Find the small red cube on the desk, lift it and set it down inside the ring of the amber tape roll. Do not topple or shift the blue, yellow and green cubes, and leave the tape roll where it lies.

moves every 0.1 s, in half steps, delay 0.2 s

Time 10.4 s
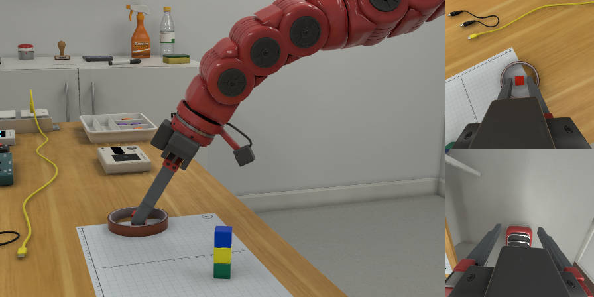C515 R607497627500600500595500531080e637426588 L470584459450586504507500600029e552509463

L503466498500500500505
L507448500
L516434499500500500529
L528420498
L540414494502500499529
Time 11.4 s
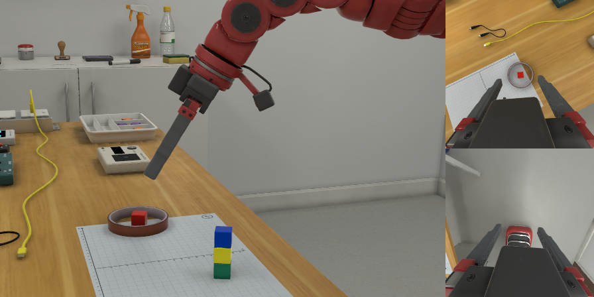C515 R607497626500600500595500531080e637426588 L477563459450586503507501600080e561505453

hold
hold
hold
hold
hold
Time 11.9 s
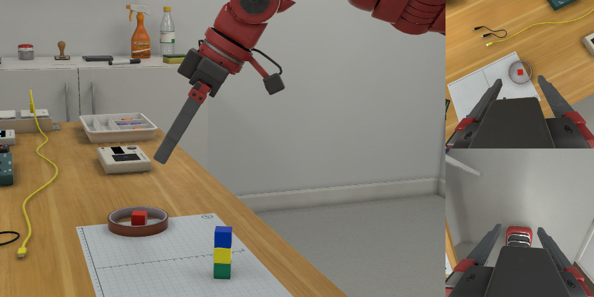C515 R607497627500600500595500531080e637426588 L479559459450587503507500600080e563503451

L503498498
hold
hold
hold
hold
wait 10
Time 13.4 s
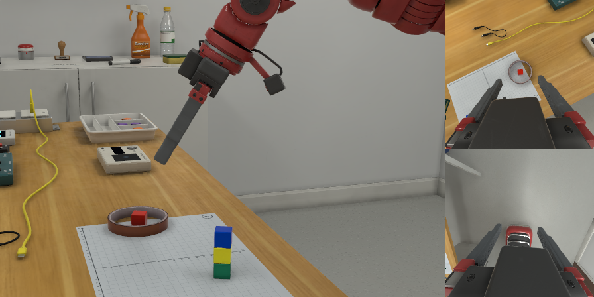C515 R607497627500600500595500531080e637426588 L480559459450587504507500600080e563503451

hold
hold
hold
hold
hold
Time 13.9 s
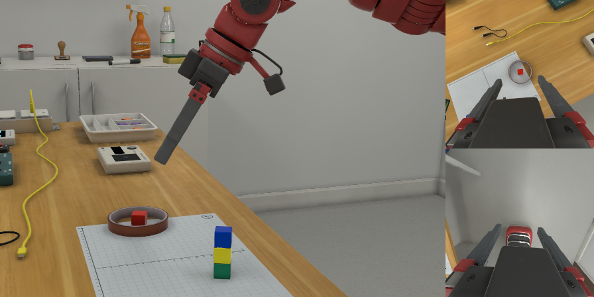C515 R607497627500600500595500531080e637426588 L480559459450587504507500600080e563503451

done
